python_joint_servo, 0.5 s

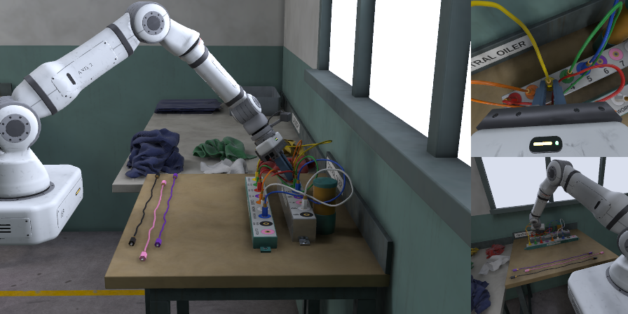R joints -26 51 85 -60 31 97, 741 226 940, 56 -21 -80, -35 -94 0, 13. Torso joints 569. Camera 532 -1305 1420, 3 96 -27, 100 -3 0
arm.servo_j([-0.459, 0.893, 1.488, -1.054, 0.534, 1.692])
arm.gripper.move(0.013)
torso.move(0.569)

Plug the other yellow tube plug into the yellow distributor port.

arm.servo_j([-0.460, 0.885, 1.493, -1.050, 0.535, 1.689])
arm.gripper.move(0.028)
